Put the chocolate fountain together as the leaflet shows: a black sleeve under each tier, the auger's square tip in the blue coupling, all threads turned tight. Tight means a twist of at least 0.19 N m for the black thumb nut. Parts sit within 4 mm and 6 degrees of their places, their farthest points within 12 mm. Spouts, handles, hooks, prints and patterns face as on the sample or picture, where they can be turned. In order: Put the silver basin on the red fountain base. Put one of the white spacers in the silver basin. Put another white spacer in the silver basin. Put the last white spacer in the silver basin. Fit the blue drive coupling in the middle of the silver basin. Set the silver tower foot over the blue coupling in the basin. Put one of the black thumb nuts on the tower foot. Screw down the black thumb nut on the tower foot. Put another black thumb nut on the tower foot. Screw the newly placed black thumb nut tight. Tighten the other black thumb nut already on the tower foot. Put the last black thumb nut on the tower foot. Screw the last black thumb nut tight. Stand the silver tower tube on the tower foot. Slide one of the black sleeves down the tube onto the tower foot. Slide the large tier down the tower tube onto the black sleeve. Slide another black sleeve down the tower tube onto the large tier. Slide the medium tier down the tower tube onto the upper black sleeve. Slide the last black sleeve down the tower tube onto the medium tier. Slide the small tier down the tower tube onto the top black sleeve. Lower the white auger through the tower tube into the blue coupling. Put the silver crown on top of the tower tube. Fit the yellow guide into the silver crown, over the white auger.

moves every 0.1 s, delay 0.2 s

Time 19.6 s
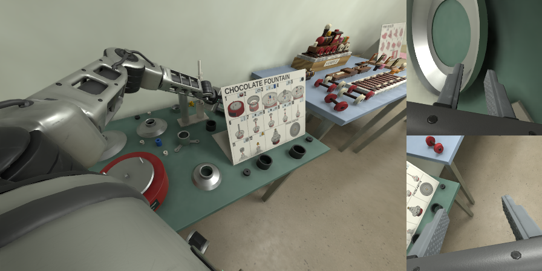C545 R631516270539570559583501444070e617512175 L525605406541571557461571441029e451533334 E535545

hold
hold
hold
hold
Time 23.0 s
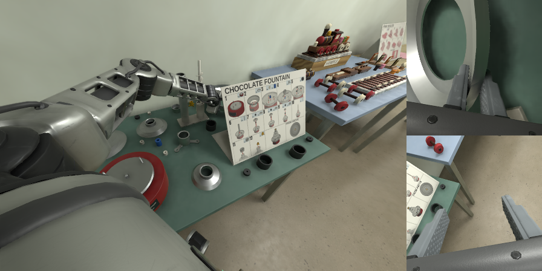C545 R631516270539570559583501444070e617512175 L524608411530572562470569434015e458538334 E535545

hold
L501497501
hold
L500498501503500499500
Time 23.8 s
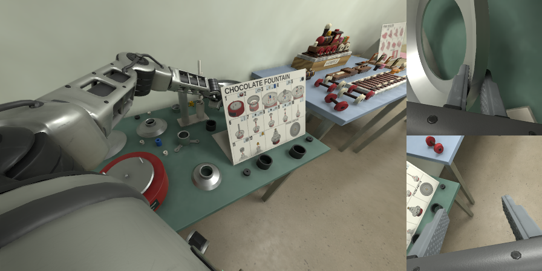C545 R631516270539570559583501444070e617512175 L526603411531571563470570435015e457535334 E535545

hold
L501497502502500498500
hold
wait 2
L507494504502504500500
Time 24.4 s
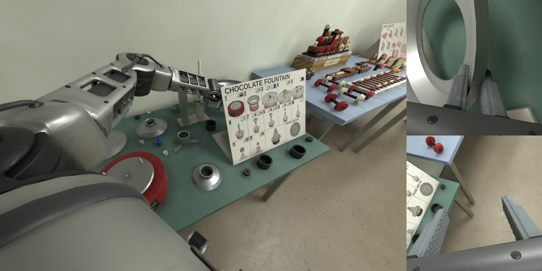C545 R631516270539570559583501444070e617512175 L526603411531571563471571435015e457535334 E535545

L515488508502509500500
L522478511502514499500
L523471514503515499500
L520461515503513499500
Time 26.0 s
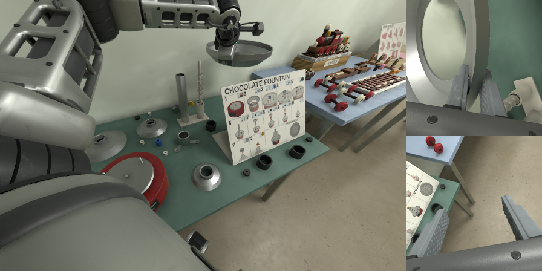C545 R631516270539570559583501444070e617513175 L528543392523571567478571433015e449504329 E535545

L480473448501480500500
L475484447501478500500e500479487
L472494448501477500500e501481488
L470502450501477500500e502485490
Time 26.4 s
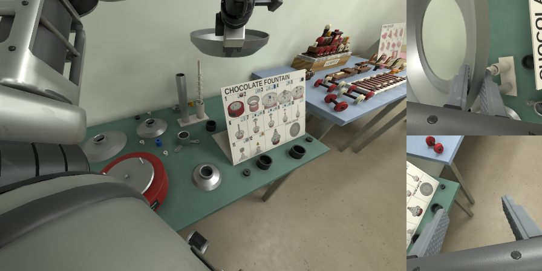C545 R631516270539570559583501444070e617513175 L520530370504571571500571429015e446494323 E535545

L469506451501477500500e503488491
L470509452501477501500e505483487
L470511453501477501500e508481485
L472516457501477501500e510480484
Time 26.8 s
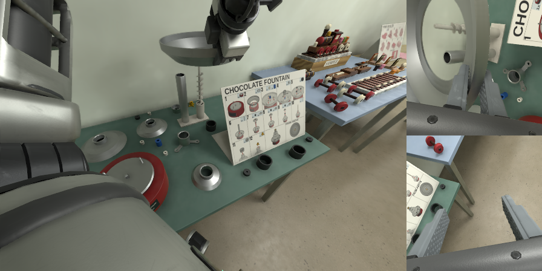C545 R631516270539570559583501444070e617512175 L507531349480571568525570433015e446487319 E535545

L473523462501477502500e513485488
L476530468501477502500e517494496
L478536473501477502500e519502504
L479539476500477502500e520506507
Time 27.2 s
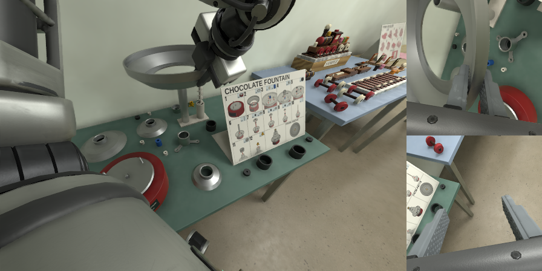C545 R631516270539570559583501444070e617512175 L496539332459571557546570446015e450479313 E535545

L480540476500478502500e520509509
L480539475501478501500e519511510
L480538473501477501500e516517514
L479535469500477502500e514519514
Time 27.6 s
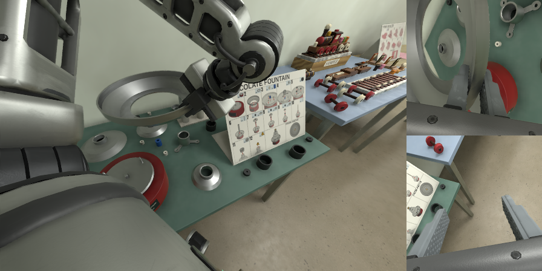C545 R631516270539570559583501444070e617513175 L487556321442572539562570464015e457482315 E535545

L478532465500477502500e513518510
L479529462501479502500e513513507
L480525463500481503500e511516509
L485526472500486503500e507528516
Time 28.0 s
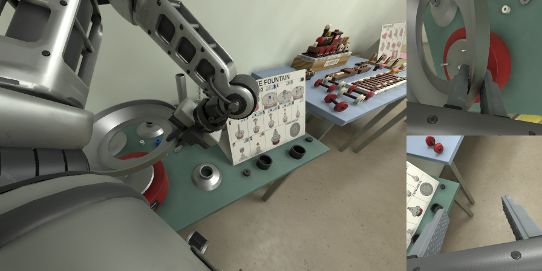C545 R631516270539570559583501444070e617513175 L478571307433572516571569487015e461489321 E535545

L491529482500491502500e506539519
L495528491e505540517
L498524497500499502500
L500515500
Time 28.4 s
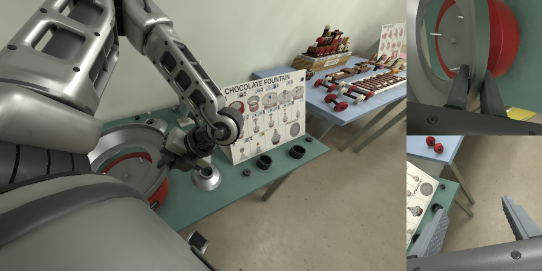C545 R631516270539570559583501444070e617513175 L473584297430572503572570501015e463500327 E535545

L500505500
hold
L500499500499500503500
hold
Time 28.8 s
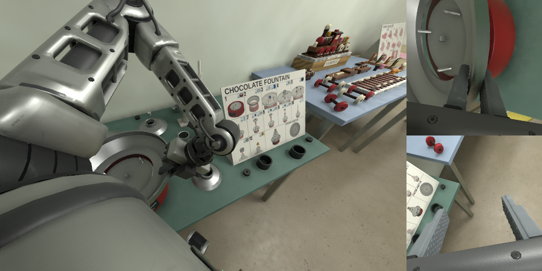C545 R631516270539570559583501444070e617513175 L472589296430572503572570501015e464508330 E535545

L500498500499500503500
hold
L500499500500500503500
L499502500
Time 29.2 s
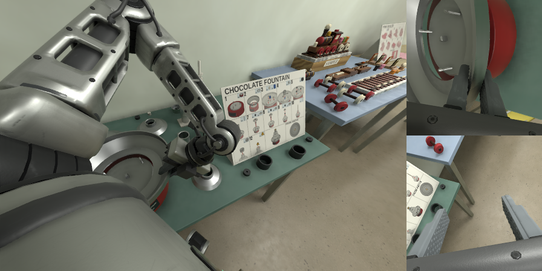C545 R631516270539570559583501444070e617513175 L472589296429571502571571500015e465508330 E535545

L496506500501500503500e501510504
L496509501e499515505
L498511500e501516505
L500511500e504513503
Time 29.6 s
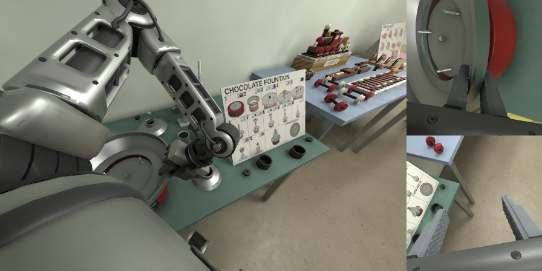C545 R631516270539570559583501444070e617513175 L472592296428570503570572500015e465510331 E535545

L500510500
L500506500
hold
hold
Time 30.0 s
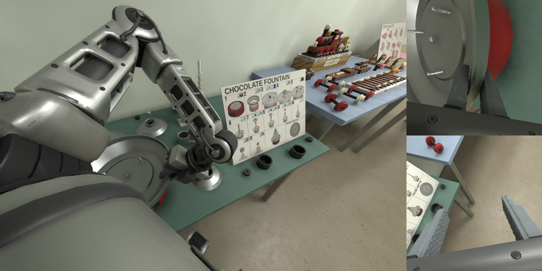C545 R631516270539570559583501444070e617513175 L471596297428570503570572500015e465516332 E535545

L500499500
hold
L500499499
L499499499
L499499499
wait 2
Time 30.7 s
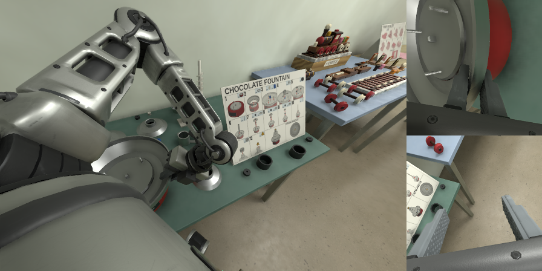C545 R631516270539570559583501444070e617512175 L471597296428570503570572500015e466516332 E535545

L499500499500500501516
hold
hold
hold
L503498500
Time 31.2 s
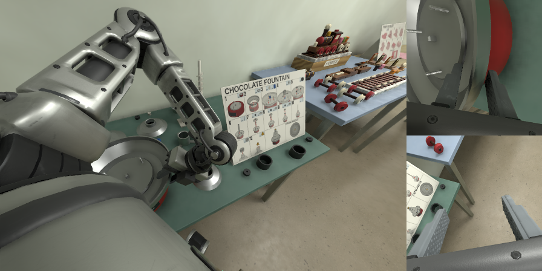C545 R631516270539570559583501444070e617513175 L471597296428570503570572500031e466516332 E535545

L510491500
L518483501
L522478503501500499500
L520477508501500498500
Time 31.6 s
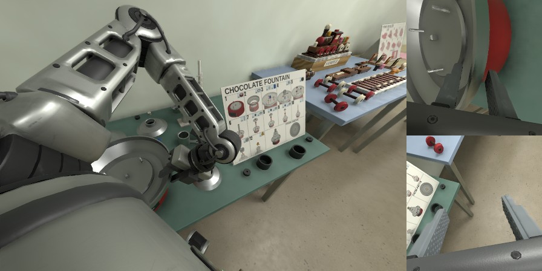C545 R631516270539570559583501444070e617513175 L474594296428569503569572500031e467515332 E535545

L510482520501500497500
L499488533502500496500
L491491547504500494500
L487492556505500493500
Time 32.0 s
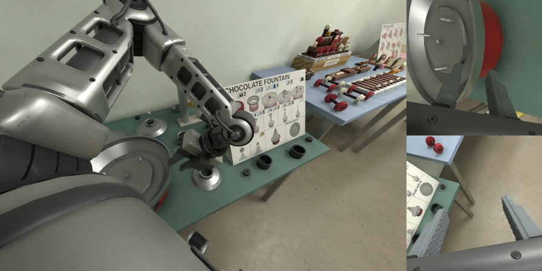C545 R631516270539570559583501444070e617513175 L480586302430572504572570501031e466510331 E535545

L484493560506499492500
L482495561507499492500
L479499561508500491500e456503491
L476504559508500491500e455514491
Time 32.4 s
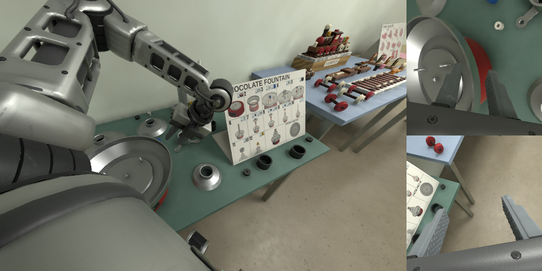C545 R631516270539570559583501444070e617513175 L474582326438578509579561507031e447507330 E535545

L472509557509499490500e452527490
L468513554511498489500e451533486
L466516552513498489500e456533483
L465518551513497490500e463531482
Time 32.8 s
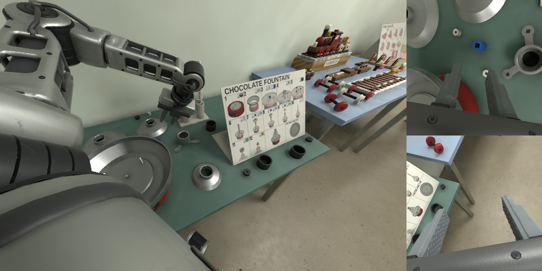C545 R631516270539570559583501444070e617513175 L463585351450585517586548515031e427514326 E535545

L463519551513496490500e472523483
L463519551514496490500e475518483
L464518551515496490500
L464517551515496491500
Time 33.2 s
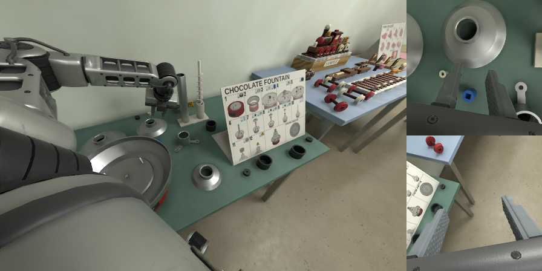C545 R631516270539570559583501444070e617513175 L448592372462587531591530527031e411526319 E535545

L464517551515495491500
L464518549515495492500
L468522545513495493500
L474524539510496495500
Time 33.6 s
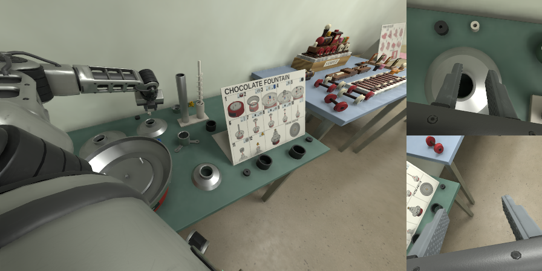C545 R631516270539570559583501444070e617513175 L432600394470584546591511539031e406530315 E535545

L484523528507498497500
L492519516
L498512507
hold
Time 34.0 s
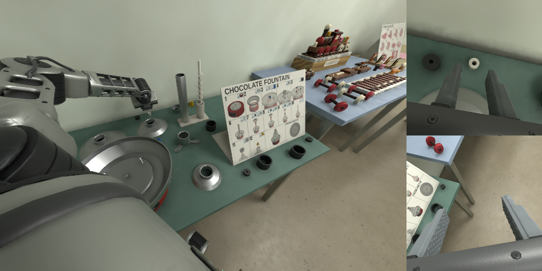C545 R631516270539570559583501444070e617513175 L422609408472579555590501544031e410533318 E535545

hold
hold
L499507504
L497514507500500499500
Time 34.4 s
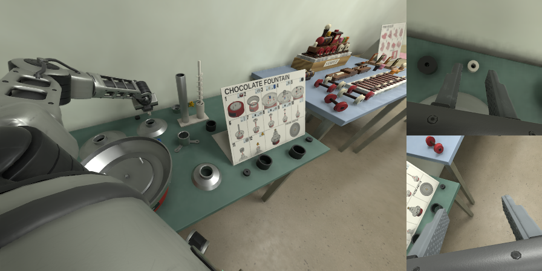C545 R631516270539570559583501444070e617513175 L422611409473579555590501544031e412534320 E535545

L496518509
L496518510
L497517509501500500500
L498514507
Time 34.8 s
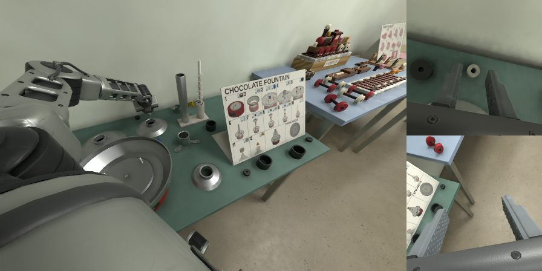C545 R631516270539570559583501444070e617513175 L420617412473579555590500544031e416536322 E535545

L498507503
L499502501
hold
hold
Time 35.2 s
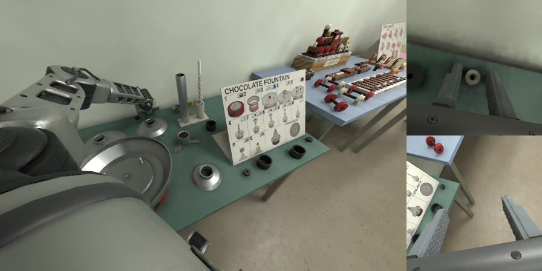C545 R631516270539570559583501444070e617513175 L419621414473579556590499544031e420539324 E535545

L501500500500500500469
hold
hold
hold
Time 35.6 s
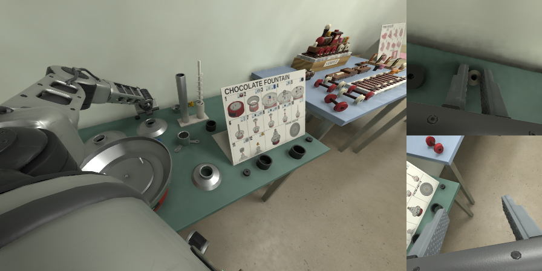C545 R631516270539570559583501444070e617513175 L419622414473579556590499544017e420539325 E535545

L500498500
L500489500
L501479499500501500500
L506472495500502500500
L513471489500504500500
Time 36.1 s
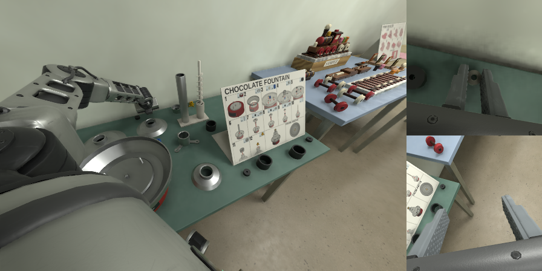C545 R631516270539570559583501444070e617513175 L420618414473579556590500544017e419538324 E535545

L524476480500507500500
L534482473500509500500
L542485468500511500500
L546486465499513500500
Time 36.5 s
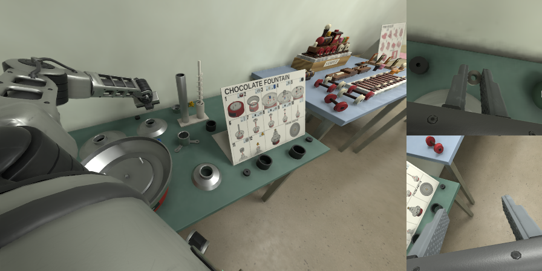C545 R631516270539570559583501444070e617513175 L427607408478578558593499536017e411534319 E535545

L547486463499513500500
L547486463500513500500
L547486463500513500500
L547486463500513499500
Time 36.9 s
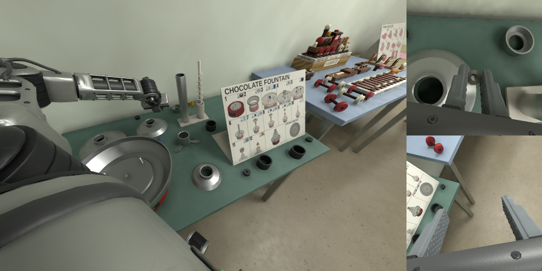C545 R631516270539570559583501444070e617513175 L447601393489578561598500519017e405533313 E535545

L547486463499513500500
L547486463499513500500e506496507
Re499499499 L548486462500513500500e510494509
L547486462500513500500e513493512
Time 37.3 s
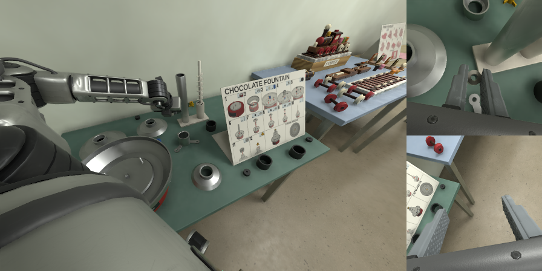C545 R631516270539570559583501444070e617513175 L467594377501578562600500499017e404532312 E535545

L546486463500513500500
L547486463499513500500
L547486462499513500500
L546485462500513500500
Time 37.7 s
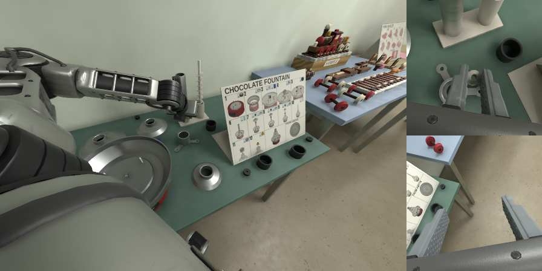C545 R631516270539570559583501444070e617512175 L487588361513578561598500480017e409529317 E535545

L544486464500513500500e533489519
L540488468500512500500e534485516
L531490475500509499500e529489511
L521494483500506500500
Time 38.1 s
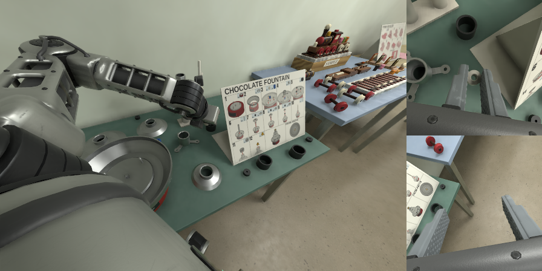C545 R631516270539570559583501444070e617512174 L507582345524578557592500462017e422526326 E535545

L511496491
hold
L500500500499500499500
hold
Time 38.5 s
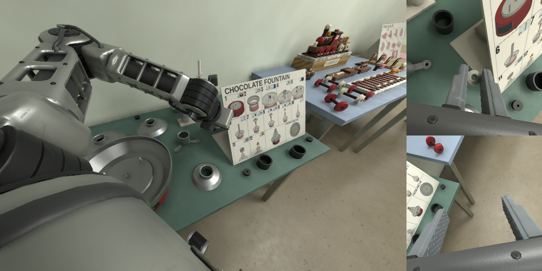C545 R631516270539570559583501444070e617512175 L514579339528578556589500455017e431522329 E535545

L500501501500500500500
hold
L500500500 B500500505
B500500513
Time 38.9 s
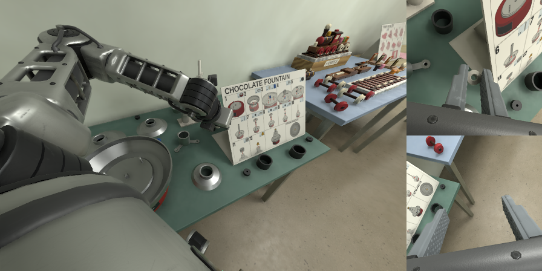C545 R631516270539570559583501444070e617512175 L514579339528578555589499455017e431522329 E535545

B500500523
L499500500 B500500532
R499500501 B500500541
B500500550
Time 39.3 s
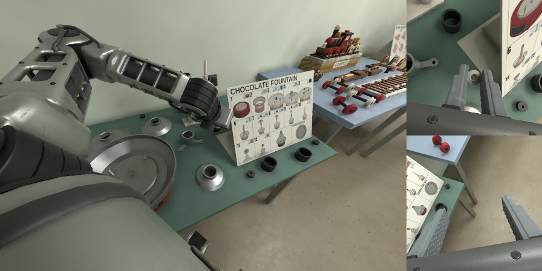C545 R631516270539570559583501444070e616512173 L514579339528578555589499455017e432522330 E535545

L499500501 B500500557
R500500501 B500500563
B500500569
B500500574
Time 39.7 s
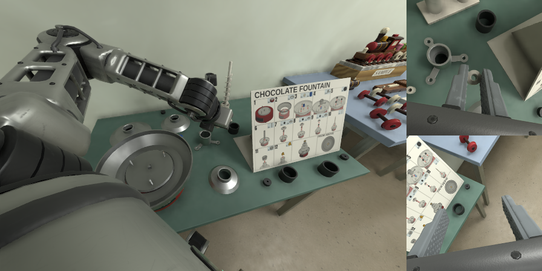C545 R631516270539570559583501444070e616512172 L514579339528578555589499455017e433522331 E535545

B500500578
L499500500 B500500580
B500500582
B500500582
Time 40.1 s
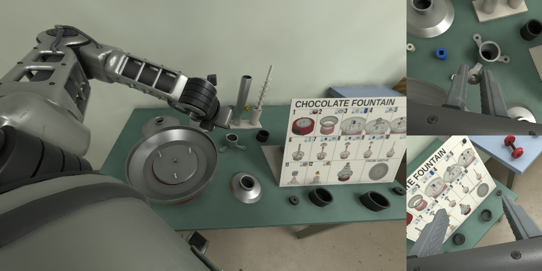C545 R631516270539570559583501444070e615512171 L514579339528578555589499455017e434523331 E535545

B500500581
B500500579
B500500576
B500500572
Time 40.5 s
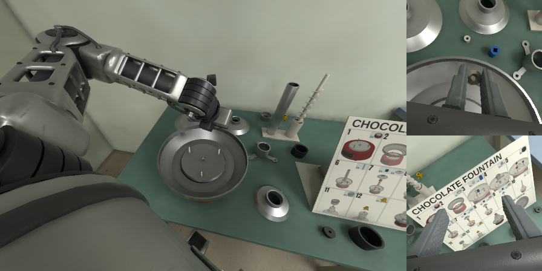C545 R631516270539570559583501444070e615512171 L514579339528578555589499455017e433523331 E535545

B500500567
B500500560
L501500500 B500500553
B500500545
